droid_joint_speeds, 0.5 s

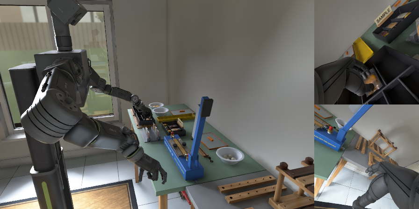R joints 17 87 -66 131 6 -55 100, 342 -359 143, 0 0 -100, 94 -34 0, 74, tips 13 -4 105, 20 83 106, 6 83 105, -9 34 55, -18 33 50. L joints 17 53 -33 58 77 -25 -19, 500 501 32, 4 1 -100, -100 -1 -4, 20, tips 12 -23 104, 20 -56 105, 5 -54 105, -8 -34 55, -18 -33 50. Torso joints 865. Base. Camera 218 -972 652, 23 92 -32, 97 -25 -2

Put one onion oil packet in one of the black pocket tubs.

[0.00, 0.00, 0.00, 0.00, 0.00, 0.00, 0.00, 0.08, 0.000, 0.000, 0.000, 0.000, 0.000, 0.000, 0.000, 0.000, 0.000, 0.000, 0.000, 0.000, 0.000, 0.000, 0.000, -0.07, 0.04, 0.00, 0.10, -0.06, 0.03, 0.10, 0.71, 0.001, 0.003, 0.001, 0.000, 0.000, 0.000, 0.000, -0.003, 0.000, 0.000, 0.000, 0.000, 0.000, 0.000, 0.000, 0.000, 0.000, 0.000, 0.000]
